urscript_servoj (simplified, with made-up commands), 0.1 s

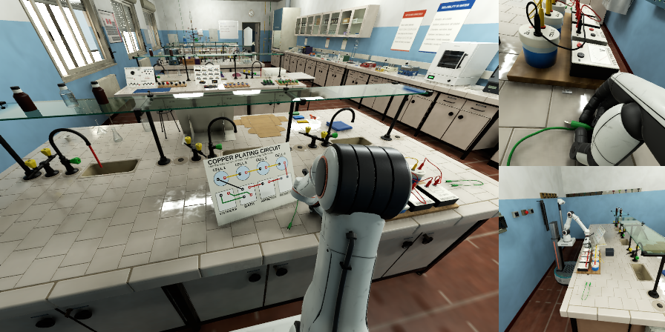R joints 20 18 122 -76 46 137, 538 -302 898, 34 -8 -94, -34 -94 -4, 0, tips 24 51 155, 26 81 157, 9 61 105, -14 57 93, -30 55 85. Torso joints 516. Base. Camera 27 139 1599, 80 -15 -59, -18 -98 0
servoj([0.3432, 0.3178, 2.1247, -1.3192, 0.8034, 2.3840])
rq_move(255)
set_thumb([0.024, 0.051, 0.155])
set_index([0.026, 0.081, 0.157])
set_middle([0.009, 0.061, 0.105])
set_ring([-0.014, 0.057, 0.093])
set_little([-0.030, 0.055, 0.085])
set_torso([0.516])
set_base([0.000, 0.000, 0.0000])

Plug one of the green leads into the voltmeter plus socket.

rq_move(254)
set_thumb([0.024, 0.052, 0.153])
set_index([0.026, 0.079, 0.155])
set_middle([0.009, 0.061, 0.104])
set_ring([-0.014, 0.057, 0.092])
set_little([-0.030, 0.055, 0.084])
set_base([0.000, 0.000, 0.0001])
